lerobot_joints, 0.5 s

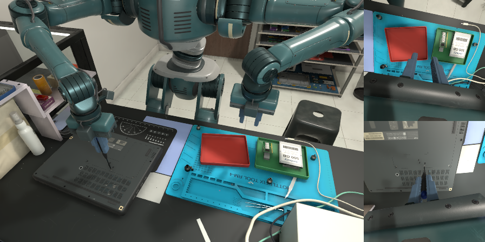R joints 95 17 -109 82 -82 74 -127, 499 -55 133, -1 0 -100, -17 99 0, 10. L joints 115 76 -123 125 -79 91 -135, 299 325 178, -27 1 -96, 2 100 0, 31. Torso joints 410. Base. Camera 824 327 625, -69 -28 -67, -35 94 -3
{"right_j1.pos": 94.8, "right_j2.pos": 17.1, "right_j3.pos": -108.8, "right_j4.pos": 81.5, "right_j5.pos": -81.9, "right_j6.pos": 73.9, "right_j7.pos": -127.5, "right_grip.pos": 9, "left_j1.pos": 114.5, "left_j2.pos": 75.9, "left_j3.pos": -122.6, "left_j4.pos": 124.5, "left_j5.pos": -79.2, "left_j6.pos": 90.5, "left_j7.pos": -135.0, "left_grip.pos": 28, "t1.pos": 409.7, "forward.pos": 0.0, "left.pos": 0.0, "turn_left.pos": 0.0}

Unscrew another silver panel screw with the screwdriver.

{"right_j1.pos": 96.4, "right_j2.pos": 16.3, "right_j3.pos": -111.8, "right_j4.pos": 81.2, "right_j5.pos": -79.4, "right_j6.pos": 71.7, "right_j7.pos": -59.7, "right_grip.pos": 0, "left_j1.pos": 114.3, "left_j2.pos": 75.8, "left_j3.pos": -122.7, "left_j4.pos": 124.5, "left_j5.pos": -79.5, "left_j6.pos": 90.2, "left_j7.pos": -135.0, "left_grip.pos": 28, "t1.pos": 411.7, "forward.pos": -0.2, "left.pos": 0.0, "turn_left.pos": 0.0}
